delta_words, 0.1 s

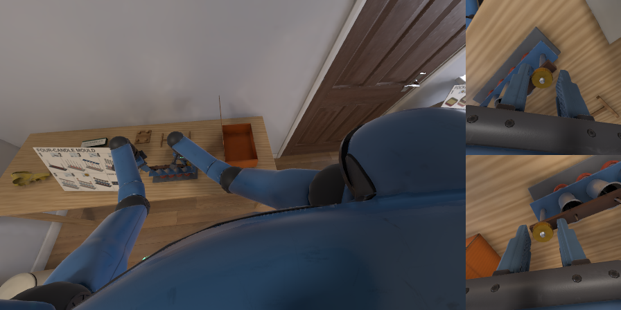R -247 782 393, 1 100 0, -99 1 15, 37. L -486 785 369, 0 100 0, -63 0 77, 38. Base. Camera 1739, 0 87 49, 100 0 0

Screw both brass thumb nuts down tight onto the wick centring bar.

R right 0 ccw 27 L up 1 ccw 21 B500500500
